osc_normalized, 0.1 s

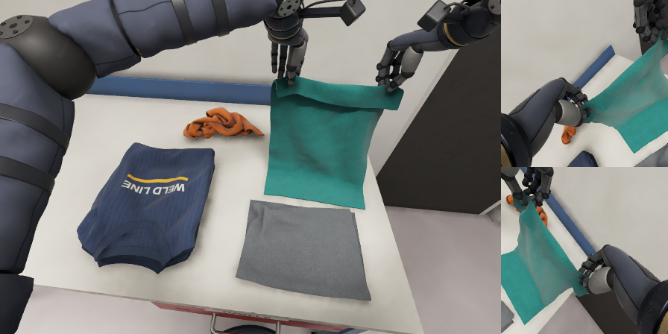R 625 -246 1116, 4 1 -100, 93 38 5, 2, tips 14 41 123, 21 58 125, 4 58 125, -13 55 122, -28 56 109. L 628 -36 1117, 5 -1 -100, -97 24 -5, 2, tips 16 -43 122, 21 -60 125, 4 -60 124, -12 -55 122, -28 -57 109. Base. Head 6 49. Camera 128 7 1379, 66 7 -75, 10 -100 0

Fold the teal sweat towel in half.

[0.039, 0.005, -0.035, 0.000, 0.000, 0.000, 1.00, 0.000, 0.000, 0.000, 0.000, 0.000, 0.000, 0.000, 0.000, 0.000, 0.000, 0.000, 0.000, 0.000, 0.000, 0.000, 0.038, -0.001, -0.036, 0.000, 0.000, 0.000, 1.00, 0.000, 0.000, 0.000, 0.000, 0.000, 0.000, 0.000, 0.000, 0.000, 0.000, 0.000, 0.000, 0.000, 0.000, 0.000, 0.000, 0.000, 0.000, 0.000, 0.000]
